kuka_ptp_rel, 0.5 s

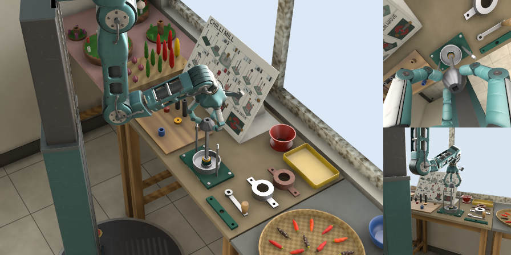R joints 3 -10 127 30 -89 136, 350 44 199, -1 1 -100, -66 -75 0, 43, tips 0 -18 136, 31 18 142, -30 18 143. Torso joints 791. Base. Camera 38 -1448 1590, 12 72 -68, 99 -17 0

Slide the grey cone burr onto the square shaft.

PTP_REL {A1 0.00, A2 -0.57, A3 -2.22, A4 0.04, A5 2.40, A6 -1.40}
GRIP(28.0)
